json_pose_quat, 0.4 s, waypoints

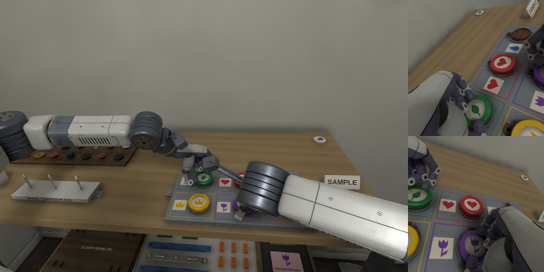R 471 -193 23, 9 26 -96, 97 -25 2, 22, tips 17 22 105, 17 74 106, 6 43 74, -10 40 66, -21 39 59. L 542 -66 29, -12 -23 -97, -87 50 -1, 20, tips 16 -22 106, 17 -72 106, 6 -43 74, -10 -40 66, -21 -39 59. Base. Camera 80 -226 458, 82 26 -51, 26 -96 -7
{"right": {"position": [0.471, -0.193, 0.023], "rotation": [0.076, -0.781, -0.609, -0.116], "gripper": 0.022, "thumb": [0.017, 0.022, 0.105], "index": [0.017, 0.074, 0.106], "middle": [0.006, 0.043, 0.074], "ring": [-0.010, 0.040, 0.066], "little": [-0.021, 0.039, 0.059]}, "left": {"position": [0.542, -0.066, 0.029], "rotation": [0.111, 0.495, -0.859, 0.068], "gripper": 0.020, "thumb": [0.016, -0.022, 0.106], "index": [0.017, -0.072, 0.106], "middle": [0.006, -0.043, 0.074], "ring": [-0.010, -0.040, 0.066], "little": [-0.021, -0.039, 0.059]}, "base": [0.000, 0.000, 0.000]}

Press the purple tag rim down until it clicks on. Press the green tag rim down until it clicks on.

{"right": {"position": [0.473, -0.193, 0.028], "rotation": [0.080, -0.785, -0.605, -0.105], "gripper": 0.010, "thumb": [0.016, 0.026, 0.106], "index": [0.017, 0.068, 0.106], "middle": [0.006, 0.044, 0.072], "ring": [-0.010, 0.040, 0.063], "little": [-0.021, 0.039, 0.058]}, "left": {"position": [0.546, -0.067, -0.002], "rotation": [0.113, 0.496, -0.859, 0.066], "gripper": 0.023, "thumb": [0.016, -0.021, 0.106], "index": [0.016, -0.073, 0.108], "middle": [0.006, -0.043, 0.075], "little": [-0.021, -0.039, 0.060]}, "base": [0.000, 0.000, 0.001]}
